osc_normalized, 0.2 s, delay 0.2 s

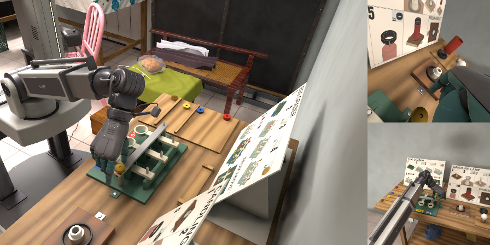R 633 -136 90, 1 0 -100, 27 -96 0, 44, tips 15 4 122, 15 90 121, 7 36 86, -9 32 78, -18 32 70. Base. Camera 1022 -488 658, -39 69 -61, 83 55 9

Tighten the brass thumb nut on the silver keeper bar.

[-0.008, 0.035, -0.021, -0.003, 0.005, 0.479, 0.24, 0.000, 0.014, -0.019, 0.000, -0.014, -0.022, 0.000, 0.000, 0.000, 0.000, 0.000, 0.000, 0.000, 0.000, 0.000, 0.000, 0.000, 0.000]
